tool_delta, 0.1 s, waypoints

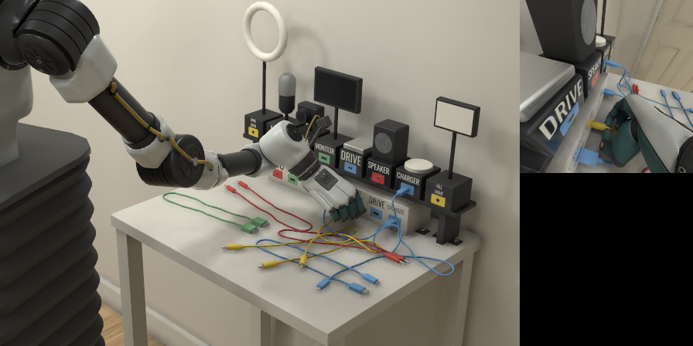R 200 796 1564, 35 88 31, 67 -1 -75, 0, tips 15 36 106, 19 53 107, 6 45 63, -10 43 56, -22 41 51. Base. Camera 809, 0 41 91, 100 -1 0

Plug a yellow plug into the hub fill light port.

R505498499501501499500t504515491i503486490m500500500r500499500l500500500 B500500500
